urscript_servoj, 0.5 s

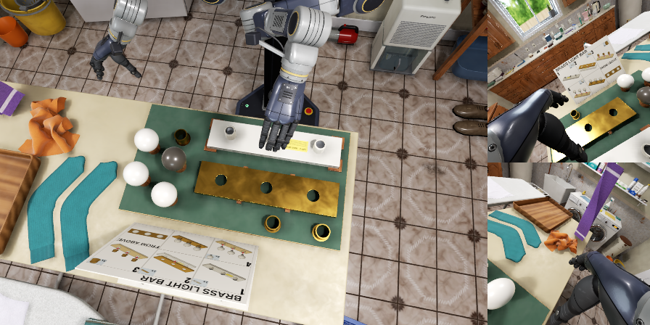R joints 95 86 -66 119 58 -111 96, 342 -477 1116, 17 3 -99, 11 -99 -1, 96, tips 15 -12 123, 21 106 124, 4 106 125, -13 107 122, -28 104 102. L joints -65 87 49 94 -62 -99 -18, 500 -6 1207, 3 -16 -99, -99 10 -5, 96, tips 15 12 123, 21 -106 124, 4 -106 125, -13 -107 122, -28 -104 102. Torso joints 615. Base. Camera 841 16 1895, -32 -10 -94, -13 99 -6
servoj([1.6614, 1.5012, -1.1568, 2.0837, 1.0066, -1.9406, 1.6832]) # right
rq_move(0) # right
set_thumb([0.015, -0.012, 0.123]) # right
set_index([0.021, 0.106, 0.124]) # right
set_middle([0.004, 0.106, 0.125]) # right
set_ring([-0.013, 0.107, 0.122]) # right
set_little([-0.028, 0.104, 0.102]) # right
servoj([-1.1359, 1.5132, 0.8481, 1.6464, -1.0760, -1.7280, -0.3144]) # left
rq_move(0) # left
set_thumb([0.015, 0.012, 0.123]) # left
set_index([0.021, -0.106, 0.124]) # left
set_middle([0.004, -0.106, 0.125]) # left
set_ring([-0.013, -0.107, 0.122]) # left
set_little([-0.028, -0.104, 0.102]) # left
set_torso([0.615])
set_base([0.000, 0.000, 0.0000])

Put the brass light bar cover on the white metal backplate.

servoj([1.6592, 1.4995, -1.1614, 2.0766, 1.0026, -1.9360, 1.6803]) # right
servoj([-1.1350, 1.5120, 0.8500, 1.6388, -1.0742, -1.7237, -0.3092]) # left
set_base([0.000, 0.000, 0.0001])
